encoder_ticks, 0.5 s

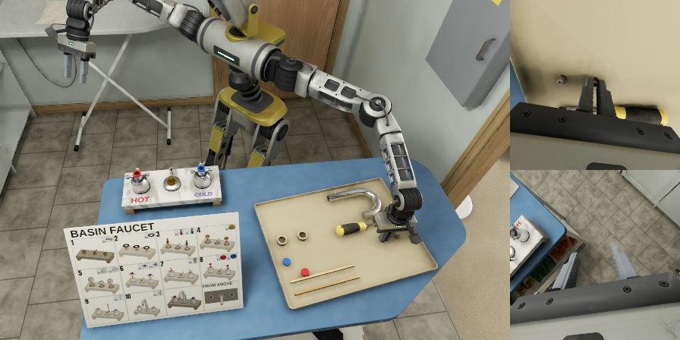R joints 139 64 -124 102 -78 70 20, 498 -318 297, 46 12 -88, 24 -97 0, 52. L joints 92 102 -115 56 -77 71 -2, 173 735 27, 0 0 -100, 72 -69 0, 7. Torso joints 433. Base. Camera 922 748 1040, -52 -38 -76, -63 77 5
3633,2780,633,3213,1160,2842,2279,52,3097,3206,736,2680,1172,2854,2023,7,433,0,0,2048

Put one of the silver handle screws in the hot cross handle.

3634,2778,633,3211,1162,2844,2279,52,3080,3282,923,2892,1045,2981,2167,0,431,0,0,2048
